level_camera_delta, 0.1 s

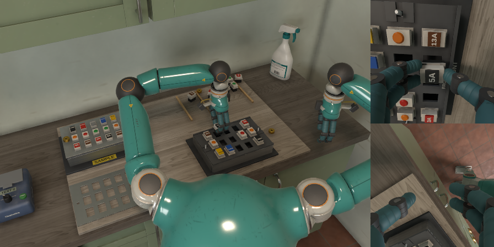R 442 819 865, 0 100 0, -10 0 -99, 45, tips 0 -31 145, 12 30 146, -12 31 147. L 96 862 962, 1 100 -1, -39 1 92, 27, tips 0 22 145, 12 -21 146, -12 -22 146. Base. Camera 1880, -2 66 75, 100 3 0

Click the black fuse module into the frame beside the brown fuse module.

R500500500500500500501t500500500i500500500m500500500 L498500500500503499485t500488496i500509497m500509497 B500500500
